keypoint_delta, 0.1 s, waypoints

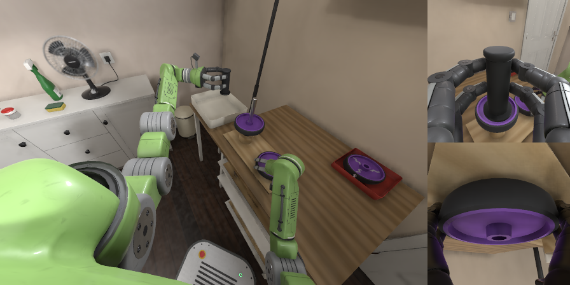R 283 604 367, 20 84 51, -93 0 36, 126, tips 19 -76 145, 18 76 145, -18 83 141, -18 -84 141. L 48 276 610, 98 0 -20, -20 0 -98, 25, tips 18 20 146, 18 -21 145, -18 -21 145, -18 20 145. Base. Camera 636, 0 75 66, 100 0 0

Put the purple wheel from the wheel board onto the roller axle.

R500501501496500501506501499t500535506i500444504m500436508r500564508 L501499499503502516497502488t500469483i500543473m500543474r500460477 B500500500
